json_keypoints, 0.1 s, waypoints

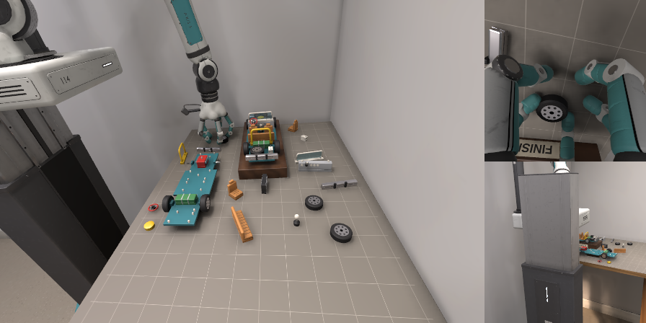R 424 230 15, -2 2 -100, 74 67 -1, 56, tips 0 -36 144, 30 -10 143, 19 26 144, -20 34 145, -36 -16 145. Base. Camera 571 -560 406, -6 84 -55, 99 0 -11
{"arm": {"points": [426.2, 228.6, 135.4, 395.4, 205.0, 15.6, 451.8, 255.8, 15.2], "thumb": [0.0, -36.4, 144.4], "index": [30.2, -9.8, 143.2], "middle": [18.8, 25.9, 143.5], "ring": [-19.9, 34.1, 145.0], "little": [-35.8, -15.9, 144.9]}, "base": [0.0, 0.0, 0.000]}

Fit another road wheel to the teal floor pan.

{"arm": {"points": [426.4, 228.2, 138.4, 389.3, 199.1, 18.7, 458.3, 261.3, 18.2], "thumb": [0.0, -43.6, 147.0], "index": [41.5, -13.1, 146.6], "middle": [26.3, 35.9, 146.8], "ring": [-25.9, 38.3, 147.3], "little": [-42.9, -15.9, 147.3]}, "base": [0.0, 0.1, 0.000]}
